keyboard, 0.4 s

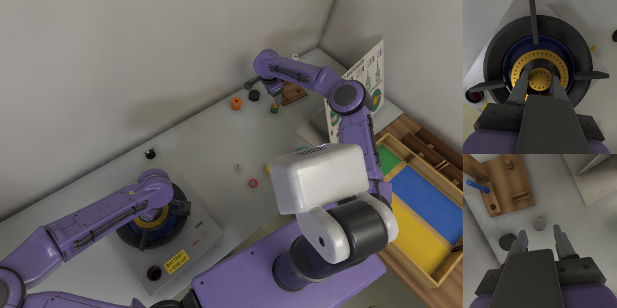R 216 847 785, 31 94 14, 44 -1 -90, 52. L -205 820 290, -25 96 9, 34 0 94, 44. Base. Camera 950, 4 86 51, 100 -5 0

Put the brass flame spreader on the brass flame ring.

L> a1 f3 x10
